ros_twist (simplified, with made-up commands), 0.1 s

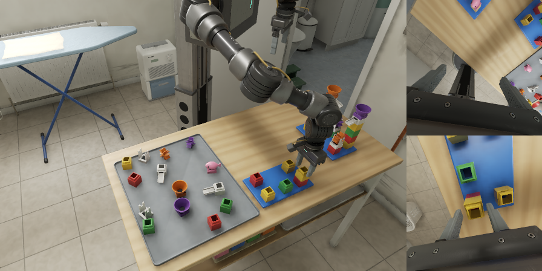R 595 -312 105, 0 0 -100, -85 52 0, 50. L 317 -11 412, 0 0 -100, 0 -100 0, 110. Base. Camera 657 -1144 953, -39 62 -68, 85 53 1

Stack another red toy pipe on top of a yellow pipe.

right_twist: {linear: {x: -0.080, y: -0.145, z: 0.041}, angular: {x: 0.00, y: 0.00, z: 0.47}}
right_gripper: {position: 0.050}
left_twist: {linear: {x: 0.000, y: 0.000, z: 0.000}, angular: {x: 0.00, y: 0.00, z: 0.00}}
left_gripper: {position: 0.110}
cmd_vel: {linear: {x: 0.000, y: 0.000}, angular: {z: 0.00}}
